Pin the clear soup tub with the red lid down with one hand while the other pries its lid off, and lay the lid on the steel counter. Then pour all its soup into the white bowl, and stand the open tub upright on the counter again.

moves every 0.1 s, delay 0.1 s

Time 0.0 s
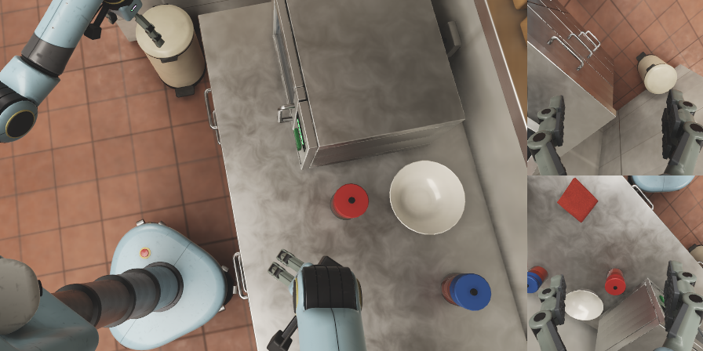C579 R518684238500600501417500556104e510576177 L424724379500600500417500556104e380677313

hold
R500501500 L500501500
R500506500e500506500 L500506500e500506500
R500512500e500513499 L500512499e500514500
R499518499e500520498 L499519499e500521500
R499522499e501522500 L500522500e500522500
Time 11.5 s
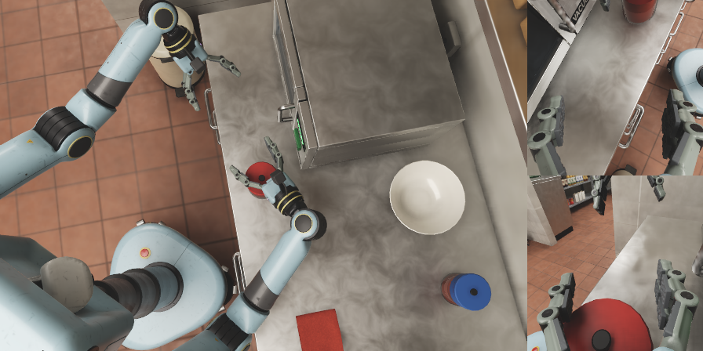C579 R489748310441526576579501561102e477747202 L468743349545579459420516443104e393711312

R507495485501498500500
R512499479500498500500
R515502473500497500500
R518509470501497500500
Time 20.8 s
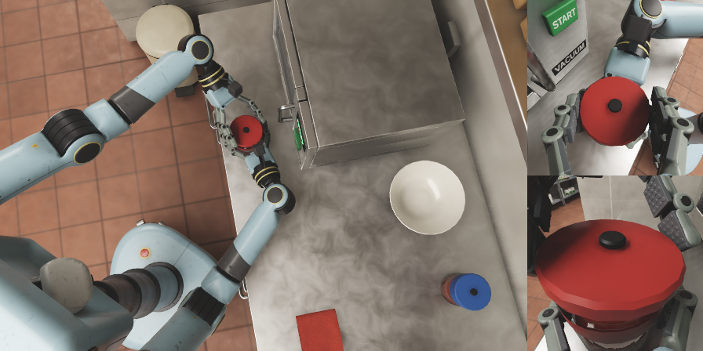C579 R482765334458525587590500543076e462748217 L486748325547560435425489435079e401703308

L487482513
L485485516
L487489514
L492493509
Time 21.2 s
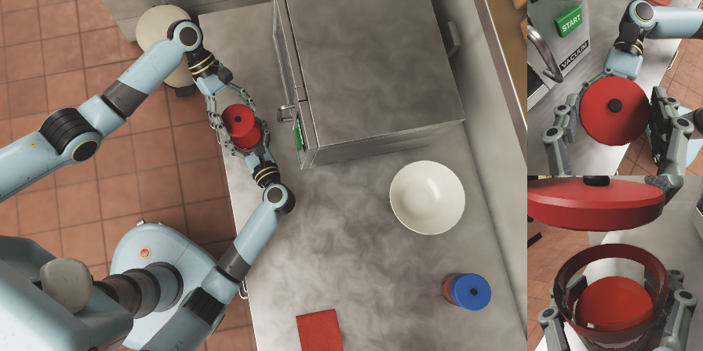C579 R482765334458525587590500543076e462748217 L480742331548560436425489435079e398705310

L497497505
L499499502
hold
L500500500
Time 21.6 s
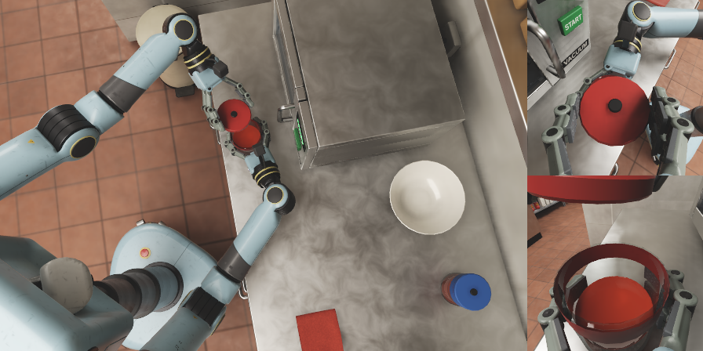C579 R482765334458525587590500543076e462748217 L479741332547560435425489435079e398705311

R499506499
R499504499 L501501503501498500500
R499501498 L501502507501495500500
R501497494499500500500 L501504512501491501500
R505493488499501500500 L501505516501487502500
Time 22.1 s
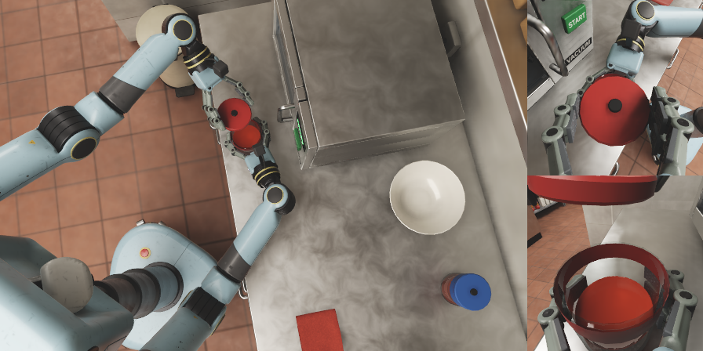C579 R482765333458525587590500543076e461749216 L480742334550561438428489431079e397707311

R512489477499503500500 L501506519502484503500
R517487466499505500500 L502506521502482503500
R520482458501506500500 L502507522503481503500
R521476453502507500500 L502507522503481503500
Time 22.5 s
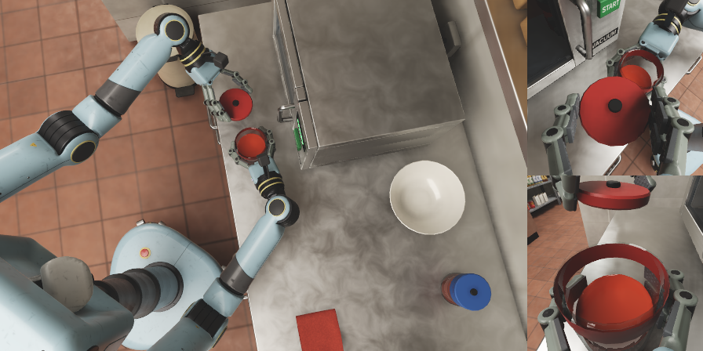C579 R488761322463527589592500538076e464751203 L481744343560564453447488416079e394713309

R523474451501509500500 L502507522503481503500
R525474451501511500500 L501509522502482503500
R531476455501514500500 L501518521502483502500
R538479460500516500500 L501528519502484502500
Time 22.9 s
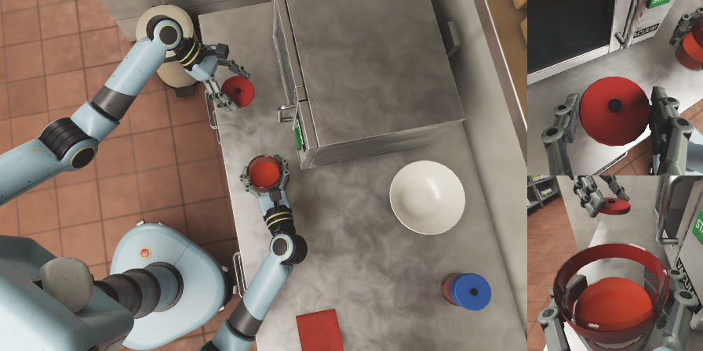C579 R500749299480526594598499521076e473749177 L481749353568569474474489404079e392718308

R548483470500517501500 L501535513502489502500
R555485480501517500500 L501537506501495501500
R560488488501516500500 L500532502501498500500
R562489492501515500500 L499525501
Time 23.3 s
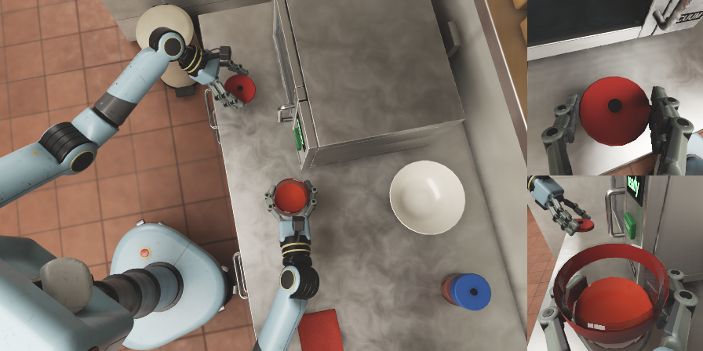C579 R519744290499526596600500501076e486738163 L482762357569570482484490402079e391719307

R563490494501514500500 L499517500
R564491495500513499500 L500511499
R564492495498512498500 L500507500
R563492495497511496500 L500504500
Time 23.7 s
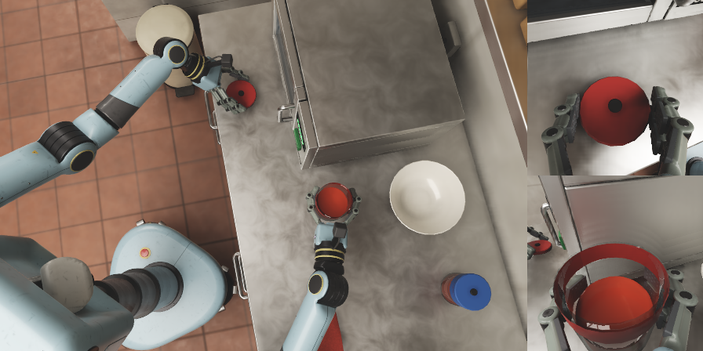C579 R545740288516526595599500484076e496732165 L482769357569570483484491402079e391719307

R563493494495509494500 L499501500
R563495493493508492500 L499500499500500500525
R564496491491508490500
R564497490490507489500
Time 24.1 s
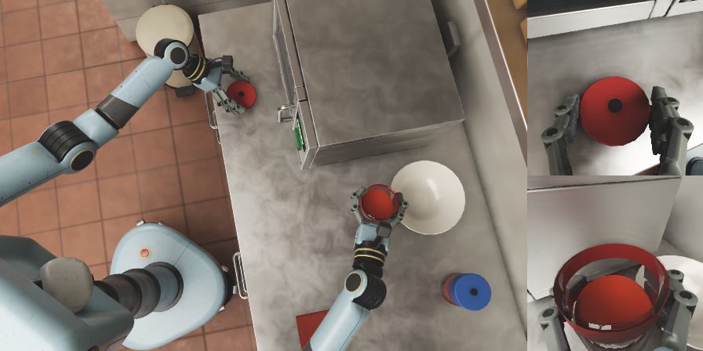C579 R571738285529531590596490473076e503727174 L482770357569570483484491402082e391719307

R563499488490507488500
R562500487489507487500 L499499500
R559501487490507488500 L497496500
R554501488492506489500 L495491501
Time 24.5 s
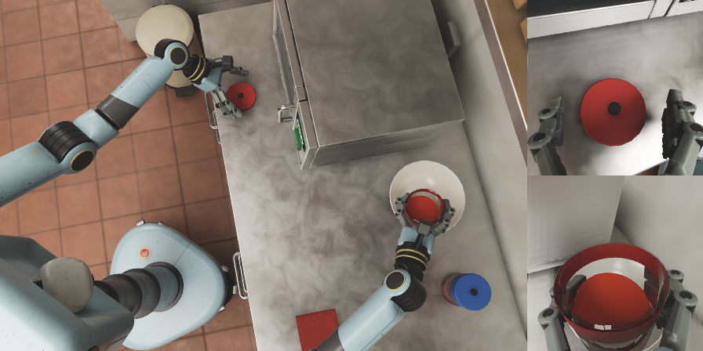C579 R600738280543538582589467468076e510722186 L481769357569570483484491402104e390720307

R545501488494506491500 L491483502
R535500490496506494500 L487476503
R524500492498505496500 L484471503
R515500495498504497500 L484469503
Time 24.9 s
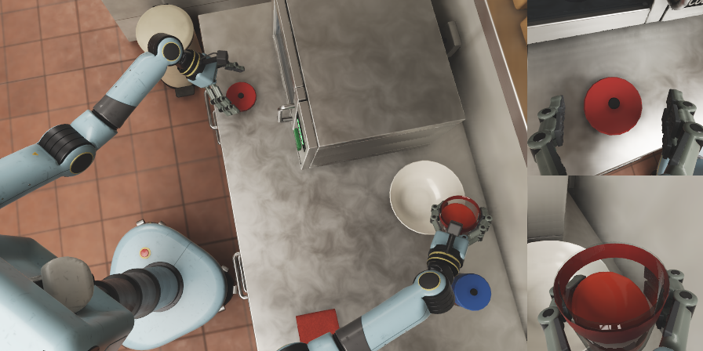C579 R614739276551538577584458465076e514716195 L477762358569571483485491402104e388723306

L486472502
R502499499 L489476502
L492483502
L495489501
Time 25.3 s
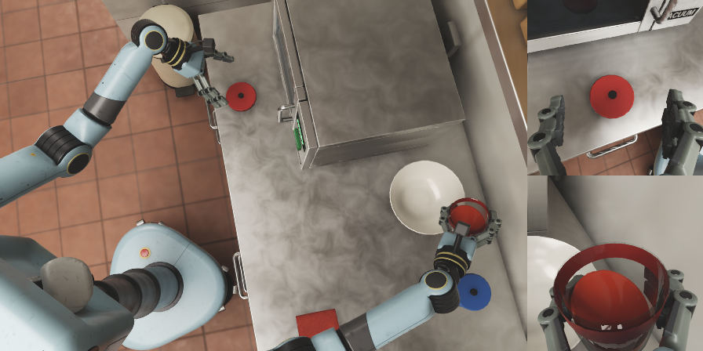C579 R617739275554539575582456463076e514715197 L472751359569570483485491402104e385724307

L497495500
hold
hold
hold
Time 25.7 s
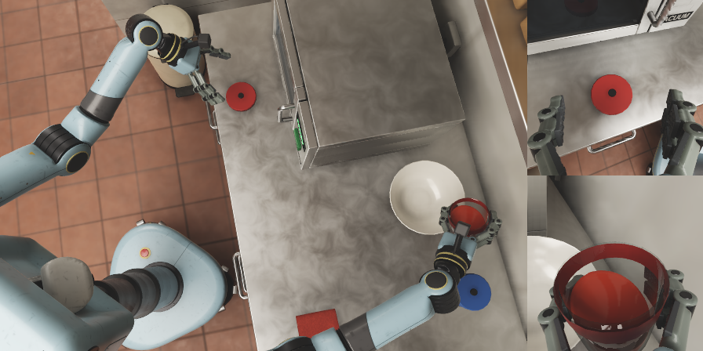C579 R617739275554539575582456463076e514715197 L471750360569570483484491402104e385724307

R500498500498500497500
R500498500495500494500
R498498500491500492500
R498497500489500490500
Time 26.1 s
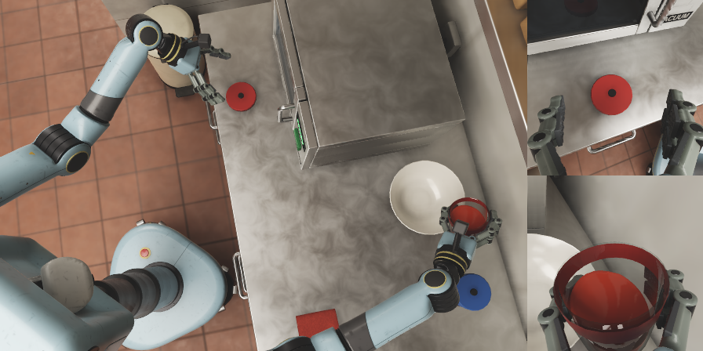C579 R617739275557540572578448467076e514716196 L471750360569570482484491402104e385724307

R498497501488500489500
R498497501488500488500
R498498501489500489500
R499499500490500490500
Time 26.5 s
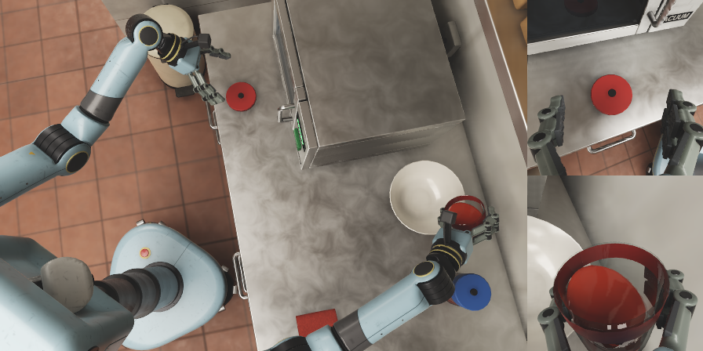C579 R616738276563541566569432476076e512719196 L471750360569570482484491402104e385724307

R499499500490500491500
R499499500491500492500
R499499500491500492500
R498499501491500492500
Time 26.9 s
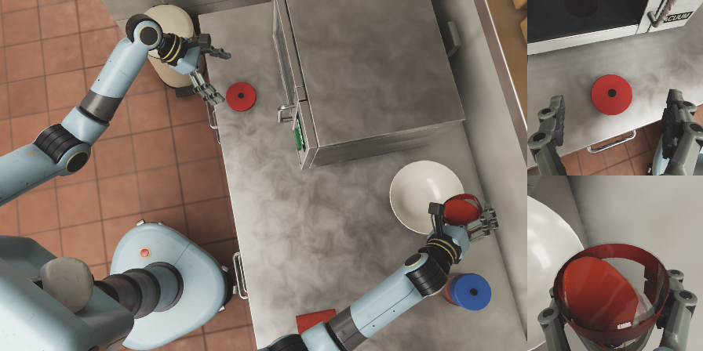C579 R616738276568542560560421486076e511720197 L471750360569570482484491402104e385724307

R498498501491500492500
R498498501492500492500
R498497501492500491500
R498498501492500492500
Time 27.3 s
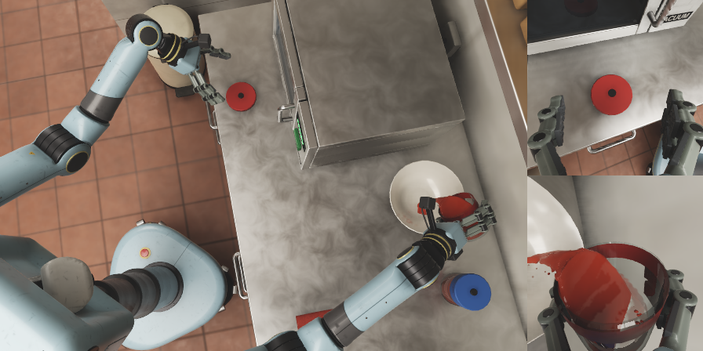C579 R616738276573541555550414497076e509722198 L471750360569570482484491402104e385724307

R497498502492500492500
R497497502491500492500
R497498502491500492500
R498498502491500492500
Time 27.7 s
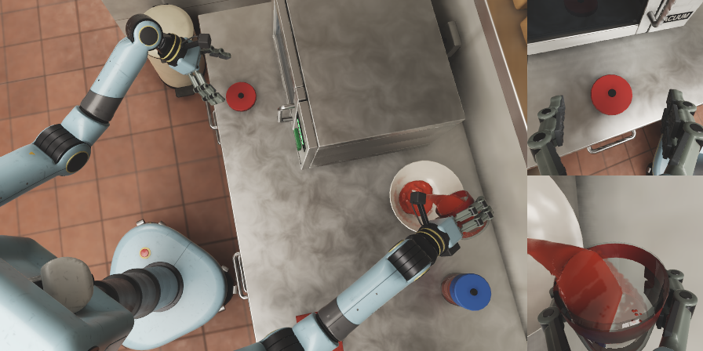C579 R615737277578538550539408508076e507724200 L471750360569570482484491402104e385724307

R497498502491500491500
R496497503490500490500
R495497503489500489500
R495497504489501489500
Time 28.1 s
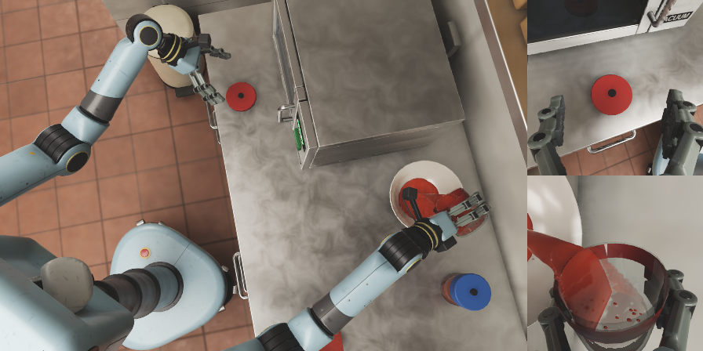C579 R614737278583534545527406522076e505726202 L471750360569570482484491402104e385724307

R495496505488501488500
R494495506487500487500
R493496506486500487500
R493497506487500487500
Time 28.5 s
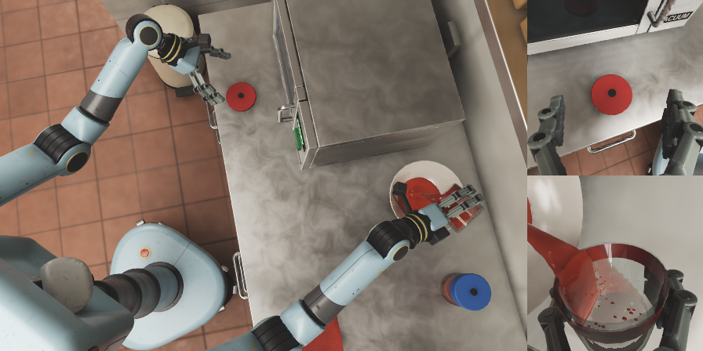C579 R611735281589525538508409541075e501729205 L471750360569570482484491402104e385724307

R494497506489500489500
R495498505491500491500
R497498503493500494500
R498499501495500496500
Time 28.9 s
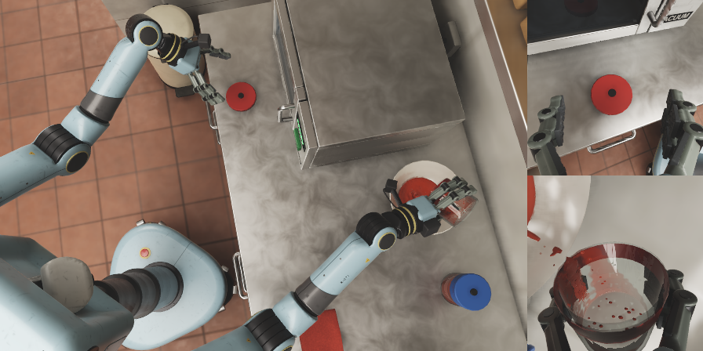C579 R609735283592518535497415553075e499731208 L471750360569570482484491402104e385724307

hold
hold
R499499500
hold
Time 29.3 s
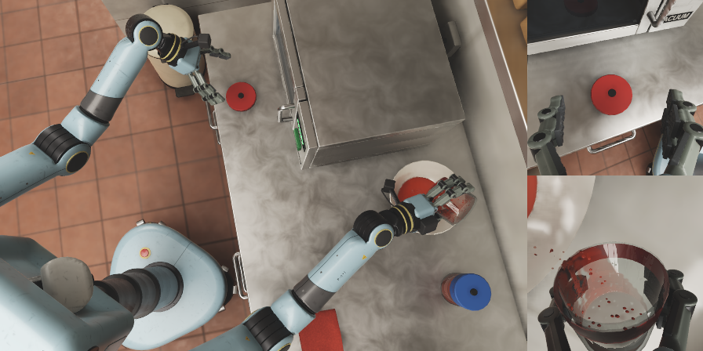C579 R609734283592517535495417555075e499731208 L471750360569570482484491402104e385724307

hold
hold
hold
hold
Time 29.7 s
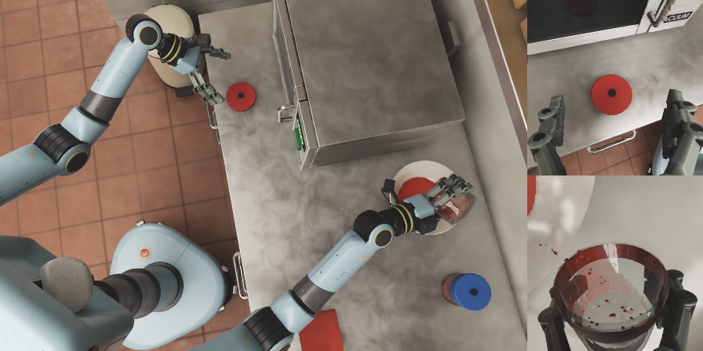C579 R609734283592517535495417555075e498731208 L471750360569570482484491402104e385724307

hold
hold
hold
hold
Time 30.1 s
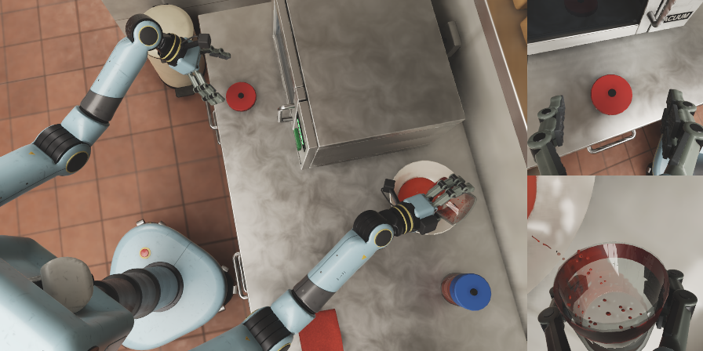C579 R609734283592517535495417555075e498731208 L471750360569570482484491402104e385724307

hold
hold
hold
R501500498503500502500
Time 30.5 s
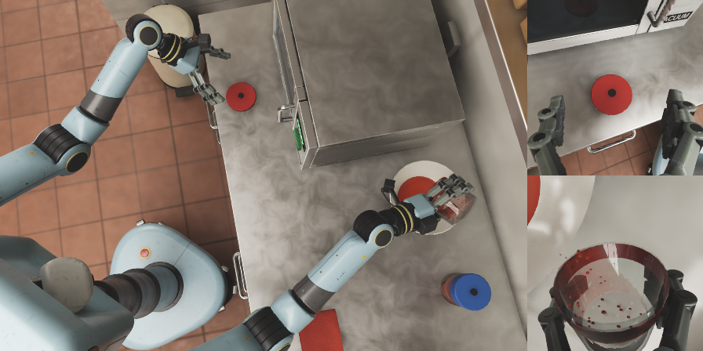C579 R609734283592517535495417555075e498731208 L471750360569570482484491402104e385724307

R503501496507500506500
R505502493512500511500
R507502491516500515500
R508503491519500518500
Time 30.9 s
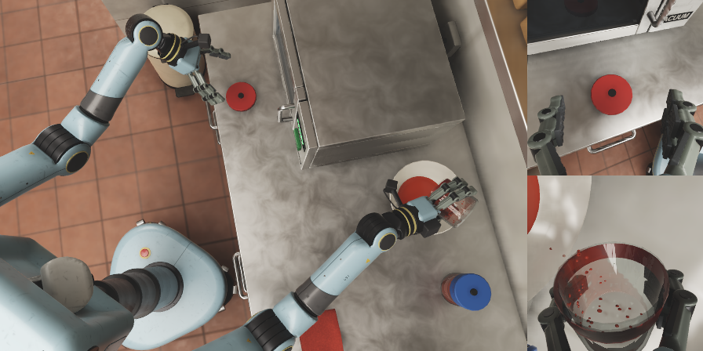C579 R610735282590523537505410544075e501729205 L471750360569570482484491402104e385724307

R508504491520500520500
R507504492521499521500
R504502493521499521500
R495500498521498521500
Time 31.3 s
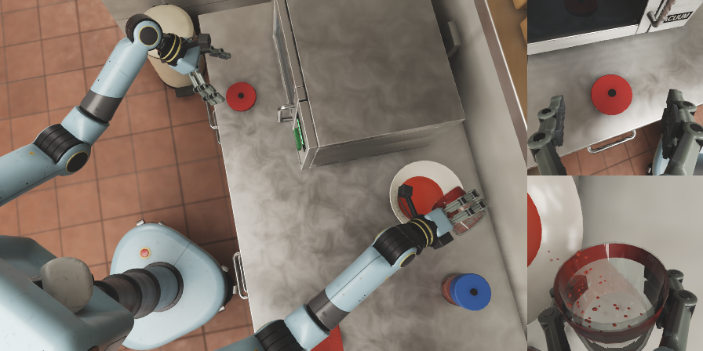C579 R614737278581535546531406516075e506725200 L471750360569570482484491402104e385724307

R484499503521496520500
R474498507520495521500
R467497509519493521500
R461498511519492521500
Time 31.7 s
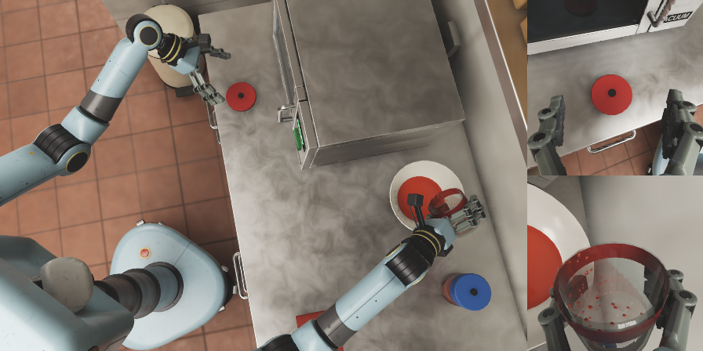C579 R607737280567542562558419492075e508725192 L471750360569570482484491402104e385724307

R457499512519491522500
R454499512518491523500
R451500513517490523500
R448503512516490523500
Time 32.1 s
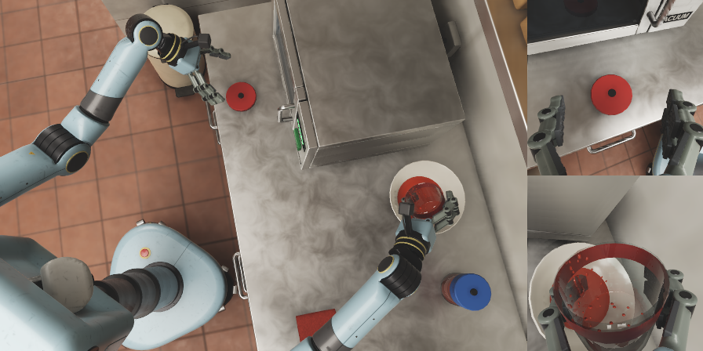C579 R589737285545541579582445481075e506726183 L471750360569570482484491402104e385724307

R446507511516490524500
R443513510515491524500
R442519509514491524500
R445527507511492520500
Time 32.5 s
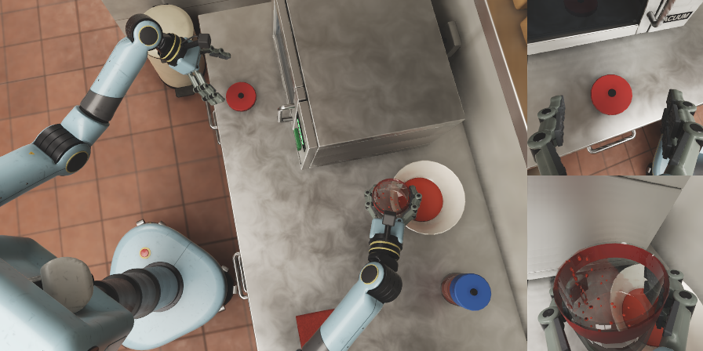C579 R566741289522532592597480484075e500731176 L471749360569570482484491402104e385724307

R452534504508493515500
R462537502504494509500
R474537500502496504500
R485532500
